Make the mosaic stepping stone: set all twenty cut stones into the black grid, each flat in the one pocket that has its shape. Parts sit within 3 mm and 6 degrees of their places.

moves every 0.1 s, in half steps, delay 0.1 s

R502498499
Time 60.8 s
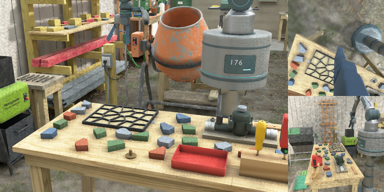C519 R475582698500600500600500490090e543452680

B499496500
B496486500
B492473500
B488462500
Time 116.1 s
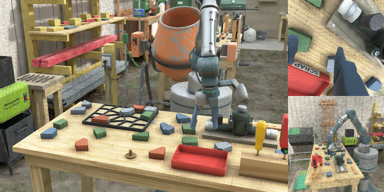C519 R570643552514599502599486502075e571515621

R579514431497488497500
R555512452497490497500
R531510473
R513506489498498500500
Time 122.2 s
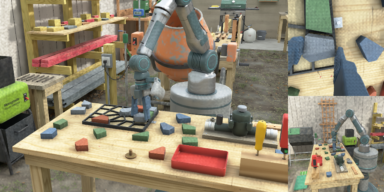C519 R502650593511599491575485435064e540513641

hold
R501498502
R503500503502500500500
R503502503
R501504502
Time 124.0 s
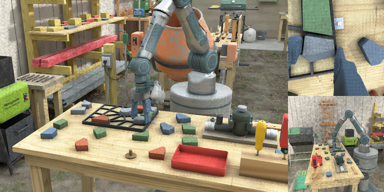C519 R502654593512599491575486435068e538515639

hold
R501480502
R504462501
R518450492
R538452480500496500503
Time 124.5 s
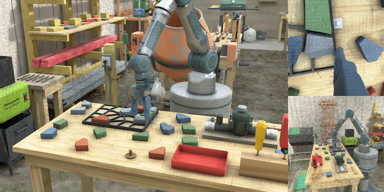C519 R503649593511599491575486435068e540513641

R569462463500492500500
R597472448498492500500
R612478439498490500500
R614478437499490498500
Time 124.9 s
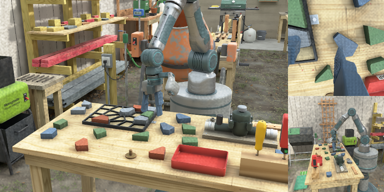C519 R519642584511599492578486439071e550509641

R614478437499490498500
R614478437499490498500
R616478438499490498500
R616478438497490497500
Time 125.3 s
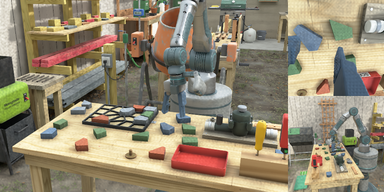C519 R542637570512599493582486445071e561507638

R614478437497490495500
R614478437499490496500
R613480435499490498500
R615480435497490497500
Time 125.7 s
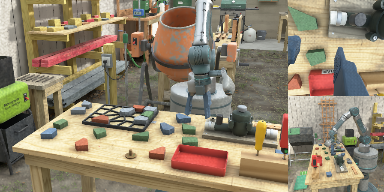C519 R566633557514599493586485451071e570508634

R614486437497490495500
R612494437499490496500
R612498437499490498500
R614502437499490498500
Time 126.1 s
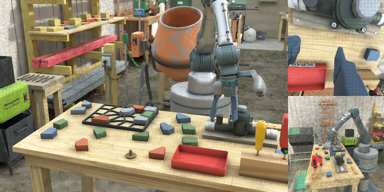C519 R590631543515599494589484458071e579512626

R614516437497490497500
R612534437497490495500
R610542436499490496500
R608542436499490498500
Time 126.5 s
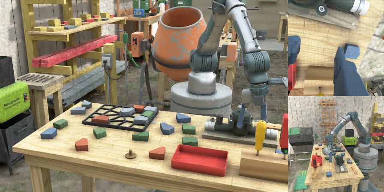C519 R614636529517598494592482464071e589520615

R605540439497490497500
R596536445497492497500
R567526461499494498500
R538516478499496498500
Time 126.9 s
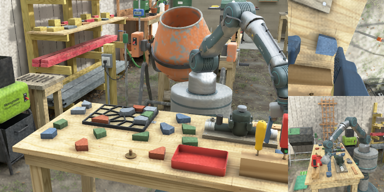C519 R634643518517598495594482470071e600534602

R515506491
hold
hold
hold
hold
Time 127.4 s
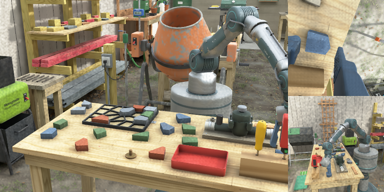C519 R639646515518598495594481472071e603538600

hold
R495496503
R493496502
hold
hold
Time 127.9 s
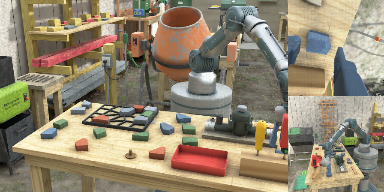C519 R638646515518598495594481472071e603538600

hold
R498512501
R494528501500502500500
R494534501
R498526501
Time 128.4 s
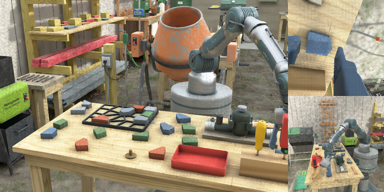C519 R638649515518598495594481471071e603539599

R499516504
R497510503
R495504503
hold
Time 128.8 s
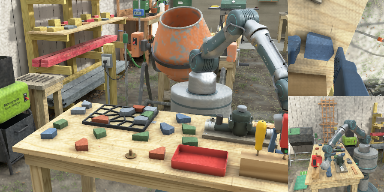C519 R638654515518598495594481471071e603541597

R497498503
R498498501500500500479
hold
hold
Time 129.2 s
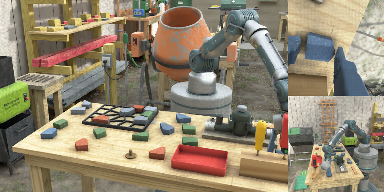C519 R637654515518598495594481471071e603541597

hold
R499496504
hold
hold
hold
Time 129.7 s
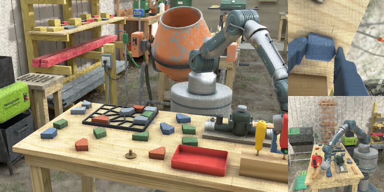C519 R637654515518598495594481471059e603541597

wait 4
R500478502
R497458503
R481444510498496500500
R459442517500492500500
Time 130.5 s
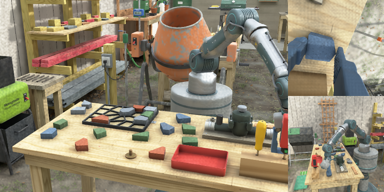C519 R637652515518598495594481471059e603540598

R425450529500484500500
R398462539500478500500
R383478548500476500500
R382490553502474500500
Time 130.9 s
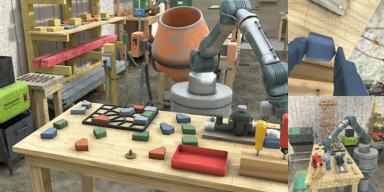C519 R623641520519598496596480481059e594530605

R385498556502474500500
R385498558501474502500
R386498563501474502500
R387496565501474502500
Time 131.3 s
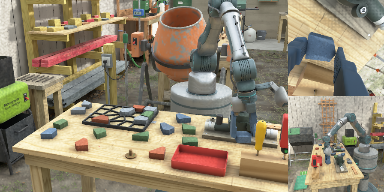C519 R599640532520598499598480500059e582523611

R391496568501474502500
R392498570501474502500
R396498573501474502500
R397498576501474502500
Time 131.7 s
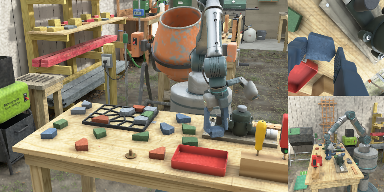C519 R578640544520598503597480516059e572517618

R399498578501474502500
R400498581501474502500
R401498583502474500500
R403498585501474502500
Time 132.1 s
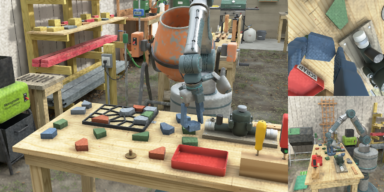C519 R557640560519598506592480534059e563513626

R406498590503474503500
R409496593503474503500
R411498596501474502500
R410498597501474502500
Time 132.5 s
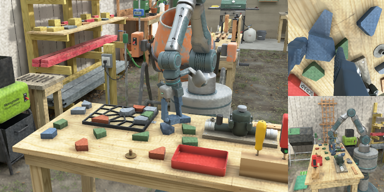C519 R534640581517598511582480553059e556511634

R414498600501474502500
R416496601501474502500
R419496604501472502500
R420498608503472503500
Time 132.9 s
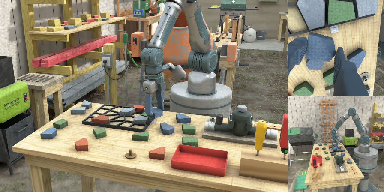C519 R518640599515598513572480566059e550508643

R425502605503476503500
R433508597501478502500
R452510571501484502500
R471512542501490502500
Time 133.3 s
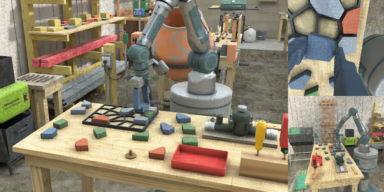C519 R500641623512598516557480579059e544508651

R487516518
R499522506501498502500
R501522502
R502516500
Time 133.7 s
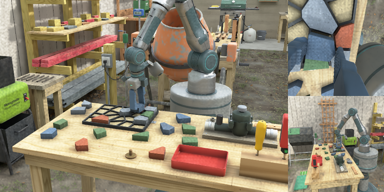C519 R496646629511598517554480582059e540509651

hold
R502500500
hold
hold
R501496502
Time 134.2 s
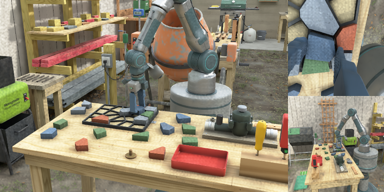C519 R496648629510598517554480582059e539510650

hold
R504496501
hold
R504498501
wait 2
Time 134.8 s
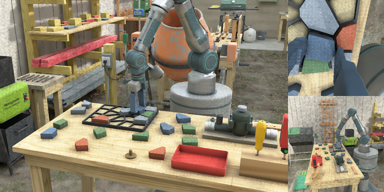C519 R497648628510598517554480582059e539510650

hold
R502498500
R502502500
R502504500
R501504502
R501504502
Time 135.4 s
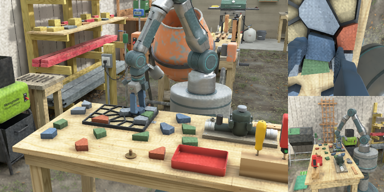C519 R497649628510598517554480582059e538511649

R502506500
R502508500
R502508500
hold
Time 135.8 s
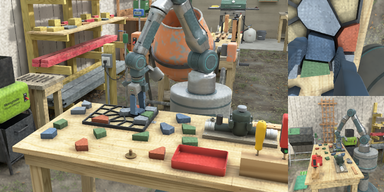C519 R497651628510598517554480582059e537511649

R501496502
hold
hold
hold
hold
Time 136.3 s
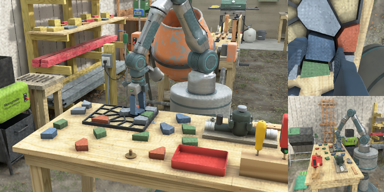C519 R497651628510598517554480582059e537511649

hold
R502498500498500500510
R502498500498500500505
hold
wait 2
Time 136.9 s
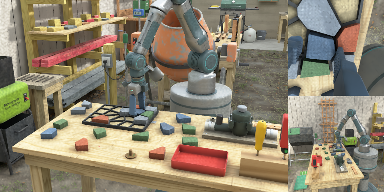C519 R497651628511598517554480582067e537511649

hold
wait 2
R501484502
R504470501
R516460492
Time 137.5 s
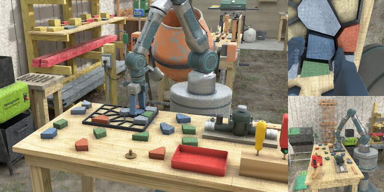C519 R497651628511598517554480582064e538511649

R532462477500500500497
R558474455502502500500
R580490435
R592498426500504500500
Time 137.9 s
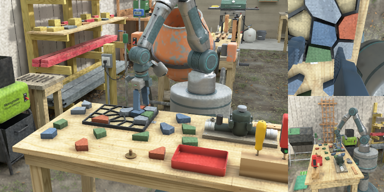C519 R501644625510598517554480582064e545508650

R596500427
R596500427499504498500
R597500425
R597500423499504498500
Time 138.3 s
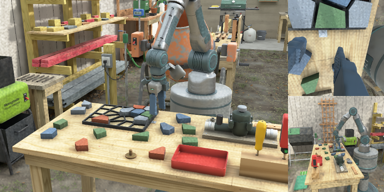C519 R520644609510598518556480580061e553507644

R597500425
R592502428499504498500
R584504434
R561506453
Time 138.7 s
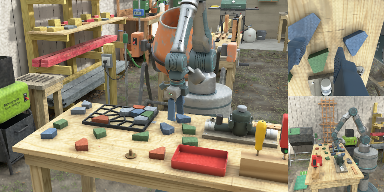C519 R542644591511598518558479579061e561508636

R535506474
R515502489497502497500
hold
hold
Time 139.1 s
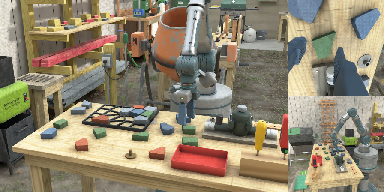C519 R551645584512598517559479578061e564510632

hold
hold
R500500500
hold
hold
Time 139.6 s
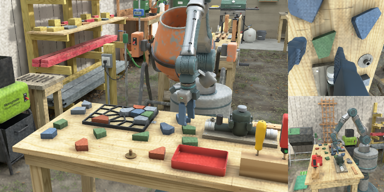C519 R551646584512598516559480578061e564510632

hold
R501514502
R500530500
R500534500
